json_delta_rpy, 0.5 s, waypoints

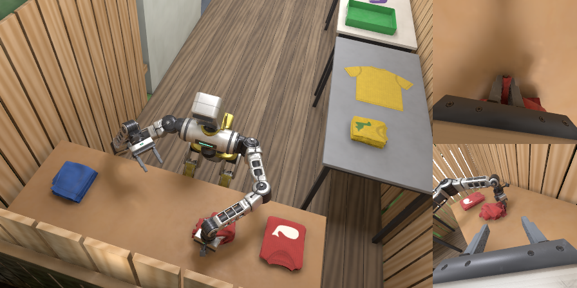R 375 -170 1055, 50 76 -42, 84 -55 0, 69. L 573 165 798, 10 -2 -100, -17 -98 0, 13. Base. Camera 1151 289 2322, -61 -14 -78, -31 95 7

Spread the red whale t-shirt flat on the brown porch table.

{"right": {"position": {"x": 0.0, "y": 0.0, "z": 6.8}}, "left": {"position": {"x": -0.1, "y": 0.0, "z": 6.8}, "grip": 0.06}}
